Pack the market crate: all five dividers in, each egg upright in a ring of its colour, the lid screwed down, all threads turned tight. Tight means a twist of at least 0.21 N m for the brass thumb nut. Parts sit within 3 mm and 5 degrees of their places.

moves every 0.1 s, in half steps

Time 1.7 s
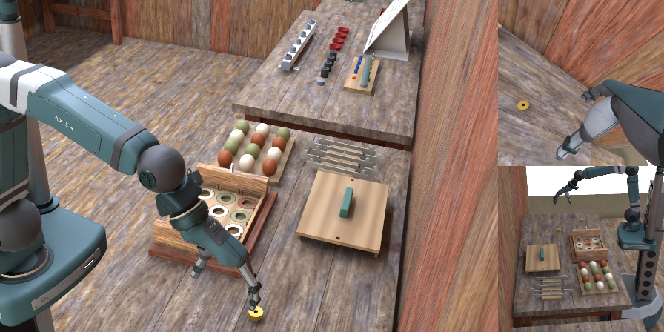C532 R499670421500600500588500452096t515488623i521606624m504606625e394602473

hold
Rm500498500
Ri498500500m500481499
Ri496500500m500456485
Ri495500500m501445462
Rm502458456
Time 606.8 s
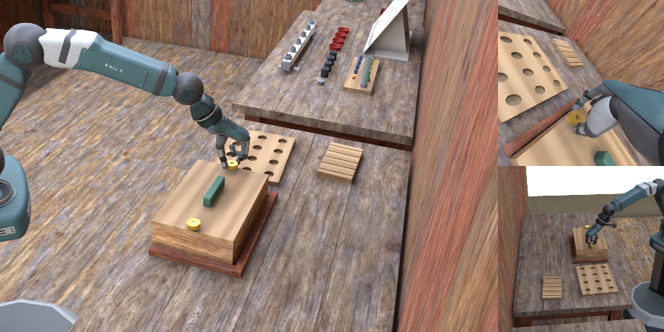C532 R499686548500600500600500505009t505529624i525562626m506544570e385612538

Rt512507498i493493497
Rt510508498i494492498
Rt509509498
Rt504499500i497501500
Rt503495500i499504500
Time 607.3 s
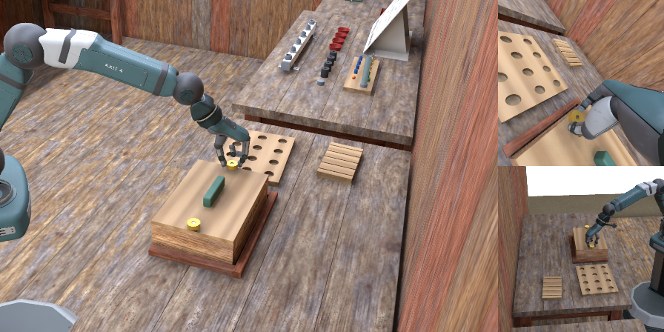C532 R499686548500600500600500505013t516527624i515565626m506544570e385612538

Rt501495500
Rt496496500i504503500
Rt488500500i511499500
Rt483505500i516495500
Rt484508500i514492500
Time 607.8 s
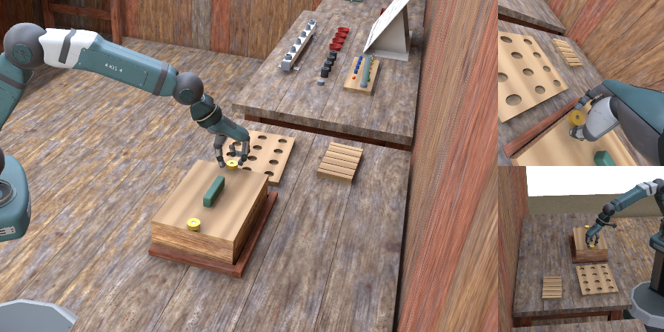C532 R499686548500600500600500505018t506523625i525567626m506544570e385612538

Rt493509499i507492499
Rt502510499i499491498
Rt507511499i494490497
Rt508506500i494492498
Rt507505500i495494499
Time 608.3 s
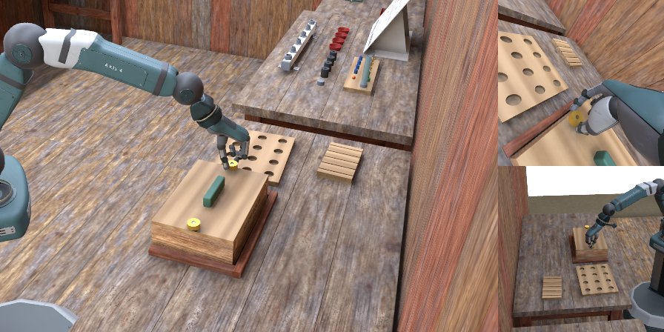C532 R499686548500600500600500505003t501533624i530558625m506544570e385612538

Rt508504499i495495498
Rt509504499i494495498
Rt510504499i493496498
Rt512505498i493495497
Rt512506498i493494497
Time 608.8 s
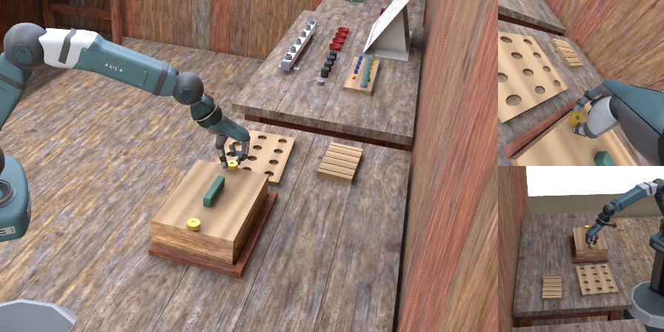C532 R499686548500600500600500505010t506529624i523563626m506544570e385612538

Rt512507498i494493497
Ri496492498
Rt506499500i497500500
Rt503497500i498503500
Rt502495500i498504500
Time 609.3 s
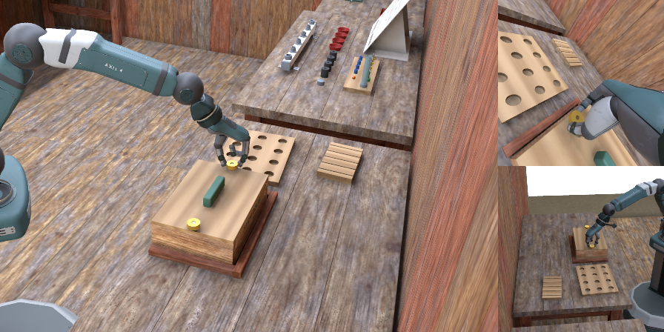C532 R499686548500600500600500505015t516526624i515567626m506544570e385612538

Rt498496500i501503500
Rt491498500i508501500
Rt484503500i514496500
Rt483507500i516492500
Rt489509499i510492499
